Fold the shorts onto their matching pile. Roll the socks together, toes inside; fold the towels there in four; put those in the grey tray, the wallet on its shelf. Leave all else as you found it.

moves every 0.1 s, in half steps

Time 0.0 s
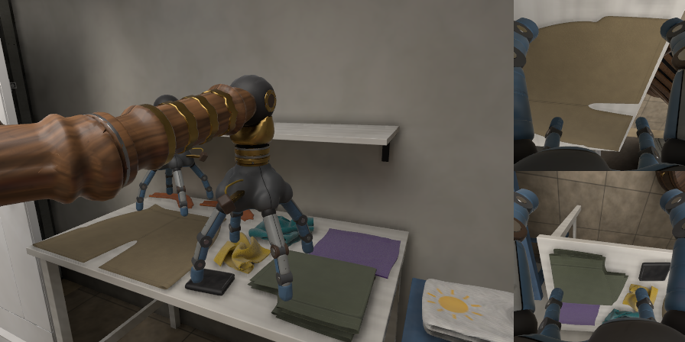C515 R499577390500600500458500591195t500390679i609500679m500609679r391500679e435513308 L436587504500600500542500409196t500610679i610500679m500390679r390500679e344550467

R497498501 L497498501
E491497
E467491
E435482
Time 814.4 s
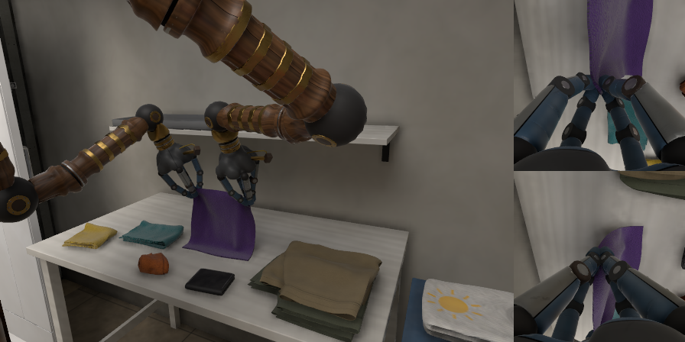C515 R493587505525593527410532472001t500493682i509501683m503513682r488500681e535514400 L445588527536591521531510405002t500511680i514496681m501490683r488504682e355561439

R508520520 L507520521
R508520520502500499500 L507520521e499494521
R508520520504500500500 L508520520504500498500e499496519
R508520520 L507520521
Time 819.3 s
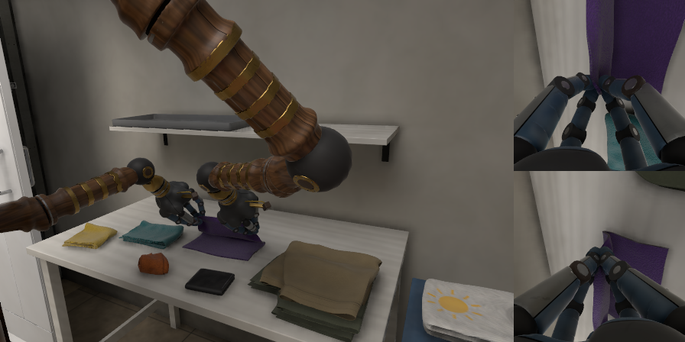C515 R495614508536576554416551484001t500493682i509501683m503513682r488500681e526531387 L446614529546574549536534413002t500511680i514495681m501490683r488504682e348565414

R491516478505500497500 L489516479505500497500
R492516480505500497500 L489516479505498497500
R493516481505502497500 L488516481507498496500
R491518482507502496500 L490518480505500497500
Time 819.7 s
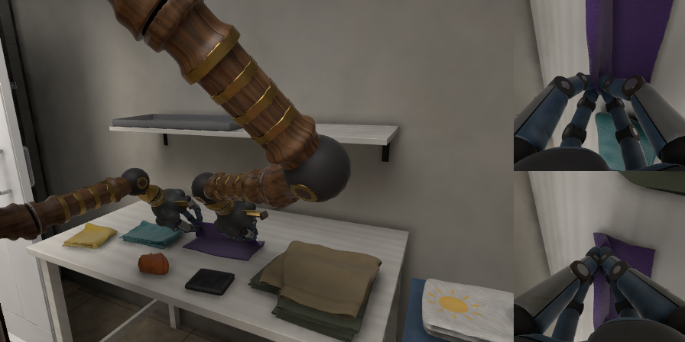C515 R493618503538573557417554487001t500493682i509501683m503513682r488500681e525533383 L444618525547571552538537415002t500511680i514495681m501489683r488504682e347565406

R490520480505500497500 L489520483505500497500
R493518481 L491520482
R492518484502500499500 L491520482502500499500
R493520486 L490520485502500499500
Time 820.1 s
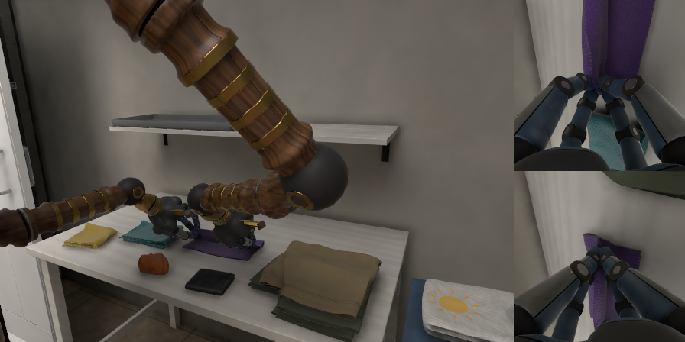C515 R492622500538571559417555488001t500493682i509501683m503513682r488500681e523536380 L442622521548570554538539416002t500511680i514495681m501489683r488504681e345564401

R493520486502500499500 L491518487502500499500
R494514489 L494514489
R496510493 L495512491502500499500
R497508495 L495508494
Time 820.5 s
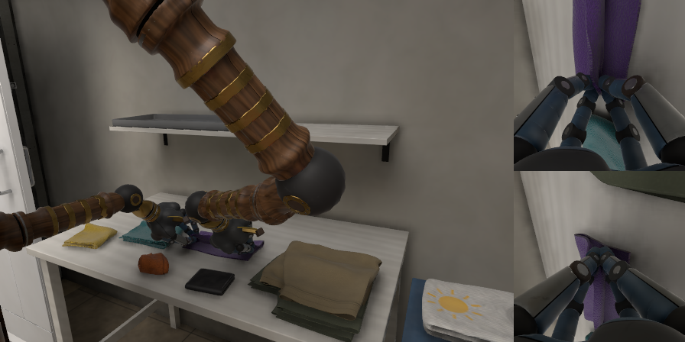C515 R491625498538570560417555488001t500493682i509501683m503513682r488500681e522537379 L441626519548569554538539416002t500511680i514495681m501489683r488504681e345564399

R498504496 L496504497
L497500499
hold
hold
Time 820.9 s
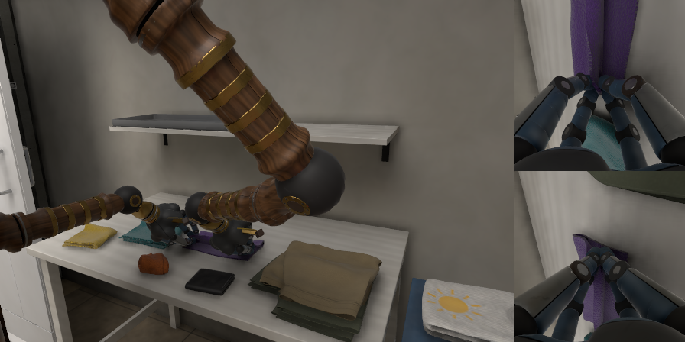C515 R491626498538571560417555488001t500493682i509501683m503513682r488500681e521538378 L441626519548569554538539416002t500511680i514495681m501489683r488504681e345564398

hold
hold
Rt500516491i475499486m497476484r522500485 Lt500486491i477504485m499524485r522496485
Rt500499497i496499495m497497493r503500494 Lt500500495i493504492m499505493r505496492
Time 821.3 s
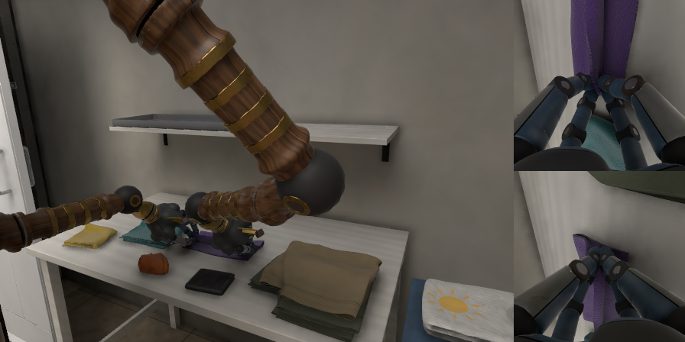C515 R491626498538571560417555488001t500492683i509501683m503513682r488500681e521538378 L441626519548569554538539416002t500511680i514495681m501489683r488504681e345564398

R499496498t500480497i518499496m497518499r481500499 Lt500515500i508504497m499485498r488496498
Rt500477496i523499497m497522499r479500499 Lt500517501i512504498m499483497r485496498
R497498499t500480499i525499500m498521499r479500500 Lt500515501i514503500m499482498r484496500
Rt500490499i513499499m500509499r491500500 L499498498t500505500i508501501m499491499r491499501
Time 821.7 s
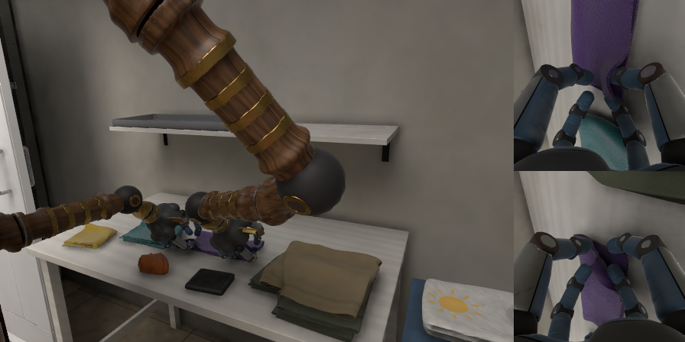C515 R491626498538570560417555488044t500469679i532500681m500533679r467500679e522537378 L441626519548569554538539416035t500528679i526500678m500473678r474500678e345564398

Rm500502500 Lt500500499m500498500r497500501
Ri500500498r501500500 Li501500501m500499501r499501501
Rm500499500 Lt500494497i494500497m500506497r507500497
L497496499t500490496i487500494m500513494r513500494
R497496499 Lt500489495i484500492m500516492r516500492
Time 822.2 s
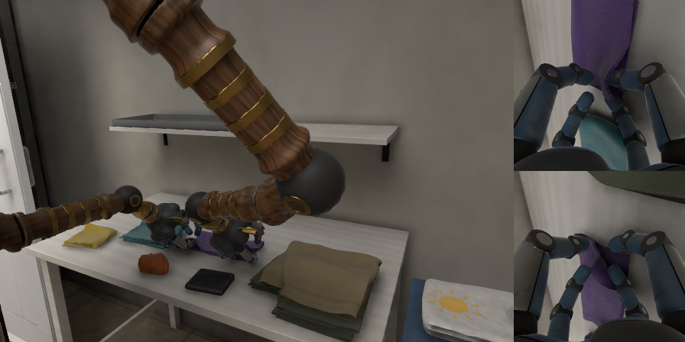C515 R491626498538571560417555488046t500467679i532500679m500533679r467500679e522537378 L441626519548569554538539416026t500522676i522500676m500477676r478500676e345564398

L499496498i489500495m500511495r510500495
R499496498 Lt500498499i497500499m500503499r503500499
Lt500502502i503500502m500497502r497500502
L497498499t500504502i505500503m499494503r495499503
